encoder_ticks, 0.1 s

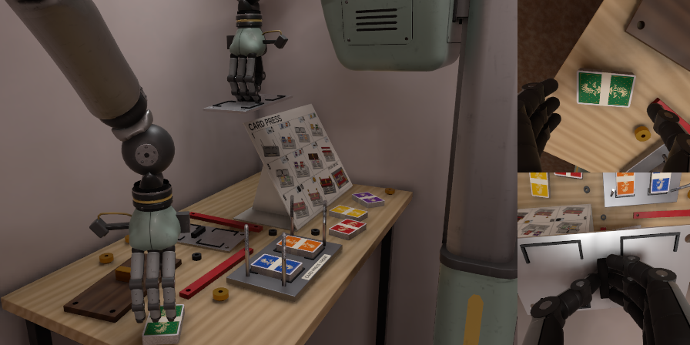R joints 119 32 -112 129 -71 15 96, 404 -127 1143, 0 -1 -100, 1 100 -1, 6, tips 0 -12 144, 23 12 146, 0 11 147, -23 11 146. L joints 79 61 -124 120 -52 -25 -96, 334 302 872, 0 -1 -100, 53 -85 1, 103, tips 0 61 145, 23 -59 147, 0 -59 147, -23 -60 147. Torso joints 882. Base. Camera -126 799 1250, 47 -84 -27, -88 -48 -2
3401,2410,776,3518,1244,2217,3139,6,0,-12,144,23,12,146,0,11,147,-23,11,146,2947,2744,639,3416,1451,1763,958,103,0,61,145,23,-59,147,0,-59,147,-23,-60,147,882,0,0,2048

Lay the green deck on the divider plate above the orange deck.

3370,2346,802,3566,1263,2184,3254,0,0,13,130,23,-2,140,0,-4,140,-23,-2,140,2946,2743,639,3415,1453,1763,957,103,0,61,145,23,-59,146,0,-59,146,-23,-59,147,882,0,0,2048
